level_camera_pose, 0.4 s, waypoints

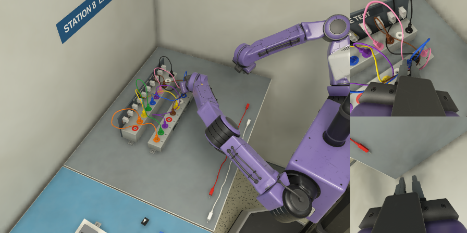R 317 979 1123, 16 82 54, -70 -29 65, 21. L 44 1045 1064, -23 74 63, 94 0 35, 11. Base. Camera 1149, 0 76 65, 100 0 0
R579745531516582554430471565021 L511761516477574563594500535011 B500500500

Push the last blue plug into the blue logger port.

L506760515477574563594500534000
